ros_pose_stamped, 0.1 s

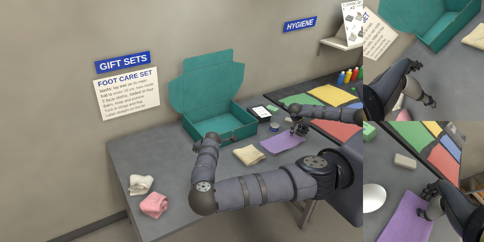R 593 -311 827, -1 11 -99, 8 -99 -11, 36, tips 15 21 124, 21 72 125, 4 72 125, -12 73 121, -28 75 109. L 512 342 964, 0 0 -100, -99 16 0, 96, tips 15 13 123, 21 -106 124, 4 -106 125, -13 -107 121, -27 -101 104. Base. Camera -255 775 1809, 75 -31 -58, -41 -91 -3
right_pose: {position: {x: 0.5932, y: -0.3108, z: 0.8274}, orientation: {x: -0.998, y: -0.042, z: 0.001, w: 0.057}}
right_gripper: {position: 0.0358}
right_thumb: {thumb_x: 0.0147, thumb_y: 0.0214, thumb_z: 0.1241}
right_index: {index_x: 0.0210, index_y: 0.0721, index_z: 0.1253}
right_middle: {middle_x: 0.0044, middle_y: 0.0723, middle_z: 0.1254}
right_ring: {ring_x: -0.0123, ring_y: 0.0730, ring_z: 0.1213}
right_little: {little_x: -0.0279, little_y: 0.0749, little_z: 0.1095}
left_pose: {position: {x: 0.5123, y: 0.3422, z: 0.9638}, orientation: {x: -0.648, y: 0.762, z: 0.000, w: 0.000}}
left_gripper: {position: 0.0960}
left_thumb: {thumb_x: 0.0151, thumb_y: 0.0125, thumb_z: 0.1229}
left_index: {index_x: 0.0211, index_y: -0.1060, index_z: 0.1239}
left_middle: {middle_x: 0.0039, middle_y: -0.1061, middle_z: 0.1253}
left_ring: {ring_x: -0.0128, ring_y: -0.1067, ring_z: 0.1213}
left_little: {little_x: -0.0274, little_y: -0.1014, little_z: 0.1038}
base: {forward: 0.0000, left: 0.0000, turn_left: 0.000}

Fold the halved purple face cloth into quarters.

right_pose: {position: {x: 0.5932, y: -0.3101, z: 0.8196}, orientation: {x: -0.998, y: -0.042, z: 0.000, w: 0.053}}
right_gripper: {position: 0.0360}
right_thumb: {thumb_x: 0.0149, thumb_y: 0.0212, thumb_z: 0.1241}
right_middle: {middle_x: 0.0044, middle_y: 0.0724, middle_z: 0.1253}
right_ring: {ring_x: -0.0123, ring_y: 0.0724, ring_z: 0.1213}
right_little: {little_x: -0.0278, little_y: 0.0751, little_z: 0.1095}
left_pose: {position: {x: 0.5125, y: 0.3422, z: 0.9638}, orientation: {x: -0.648, y: 0.762, z: 0.000, w: 0.000}}
left_thumb: {thumb_x: 0.0146, thumb_y: 0.0124, thumb_z: 0.1229}
left_index: {index_x: 0.0210, index_y: -0.1059, index_z: 0.1240}
left_middle: {middle_x: 0.0040, middle_y: -0.1068, middle_z: 0.1247}
left_ring: {ring_x: -0.0127, ring_y: -0.1064, ring_z: 0.1212}
left_little: {little_x: -0.0282, little_y: -0.1046, little_z: 0.1017}
